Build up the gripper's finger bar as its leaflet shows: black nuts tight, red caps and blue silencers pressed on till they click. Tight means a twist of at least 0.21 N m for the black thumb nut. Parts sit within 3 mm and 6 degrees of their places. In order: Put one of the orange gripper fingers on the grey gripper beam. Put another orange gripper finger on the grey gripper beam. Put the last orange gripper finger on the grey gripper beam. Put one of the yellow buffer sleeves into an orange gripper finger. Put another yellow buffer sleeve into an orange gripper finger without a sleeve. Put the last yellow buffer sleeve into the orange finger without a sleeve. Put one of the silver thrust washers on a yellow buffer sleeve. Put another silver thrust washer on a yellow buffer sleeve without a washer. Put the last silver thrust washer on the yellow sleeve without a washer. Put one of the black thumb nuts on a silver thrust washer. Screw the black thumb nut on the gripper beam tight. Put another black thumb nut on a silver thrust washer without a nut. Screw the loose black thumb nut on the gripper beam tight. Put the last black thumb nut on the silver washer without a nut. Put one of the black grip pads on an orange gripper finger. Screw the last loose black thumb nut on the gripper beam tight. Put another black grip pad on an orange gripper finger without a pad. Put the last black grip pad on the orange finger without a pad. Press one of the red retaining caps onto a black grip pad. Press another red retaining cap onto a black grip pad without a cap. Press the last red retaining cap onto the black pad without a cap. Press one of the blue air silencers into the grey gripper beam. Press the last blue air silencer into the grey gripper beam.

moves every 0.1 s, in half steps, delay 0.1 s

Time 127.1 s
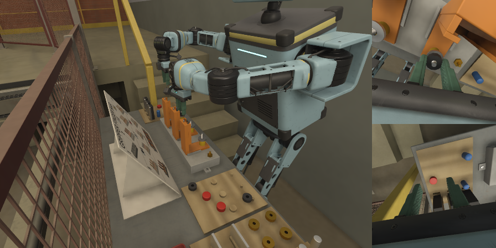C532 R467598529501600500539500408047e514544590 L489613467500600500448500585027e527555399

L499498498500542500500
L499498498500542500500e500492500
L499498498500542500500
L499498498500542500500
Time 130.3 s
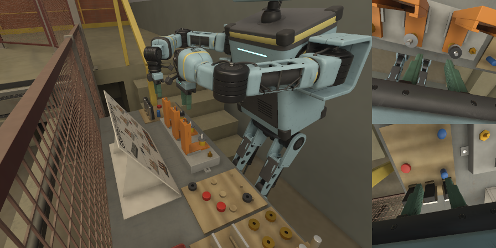C532 R455607502501600501540500408042e491543567 L499600450499600500446499584042e531548376

R484512463 L558518405499410498500e546514401
R491504482 L558516405499410498500e551510405
R498504494 L558520405499410498500
L557520403499410498500
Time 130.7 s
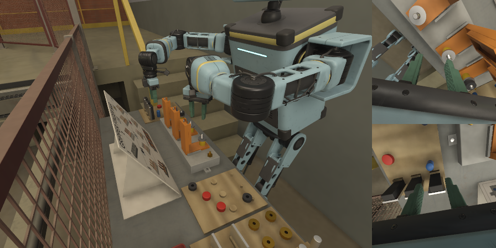C532 R452609495501600501540500408042e487544562 L511603430500600500405499532042e542551355

L554518402497412499500
L553520403497412499500
L550522402499410498500
L547522400499410498500e599506430
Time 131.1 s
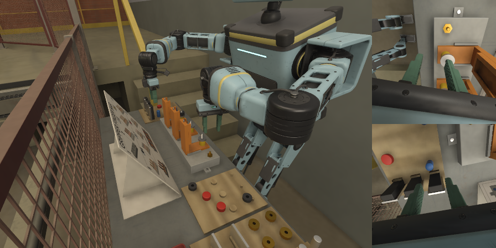C532 R452609495501600500540500408042e488544562 L523607409499600500406499466042e560554337

L545522399499410498500e605502438
L541522401498412501500e607502448
L540526399497412499500e609504456
L536526398499412498500e607502465
